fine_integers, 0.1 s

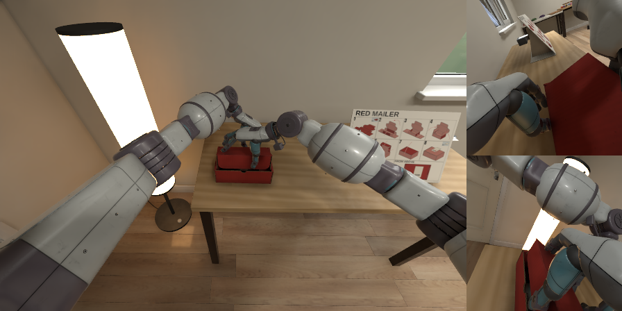R 748 -24 909, 2 27 -96, 47 85 24, 118, tips 22 -10 152, 30 128 154, 6 129 154. L 877 -84 855, -22 0 -98, -11 99 3, 27, tips 21 -34 153, 30 -82 154, 5 -82 154. Base. Head 0 43. Camera 214 0 1411, 73 0 -68, 0 -100 0
74768,-2424,90914,-7532,-29780,-4112,11769,2158,-977,15151,2982,12751,15426,575,12913,15426,87685,-8360,85469,1721,-29138,-218,2738,2053,-3450,15259,2974,-8212,15407,548,-8243,15422,0,0,0,0,7506

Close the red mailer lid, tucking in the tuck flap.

74624,-2103,90294,-7695,-29695,-3351,11406,1835,-713,15158,2913,12942,15258,584,12911,15408,87647,-8345,85438,1700,-29120,-204,2807,2142,-3386,15284,3010,-8217,15409,545,-8234,15426,0,2,2,7,7516
